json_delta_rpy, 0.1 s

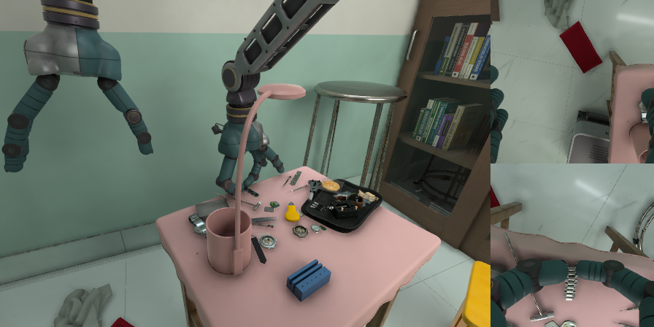R 856 -92 1, 3 -4 -100, 46 -89 5, 9, tips 0 -20 206, 37 156 213, 0 17 210, -37 157 212. L 813 289 220, -2 14 -99, 15 -98 -14, 202, tips 0 119 232, 37 -117 235, 0 -117 234, -37 -117 235. Camera 225 159 444, 82 -33 -46, -37 -93 1

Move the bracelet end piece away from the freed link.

{"right": {"position": {"x": 2.2, "y": 0.1, "z": 3.9}, "grip": 0.00, "index": {"index_x": 0.0, "index_y": -3.7, "index_z": 2.0}, "ring": {"ring_x": 0.0, "ring_y": -3.9, "ring_z": 3.2}}, "left": {"position": {"x": 0.1, "y": -0.3, "z": 0.1}}}
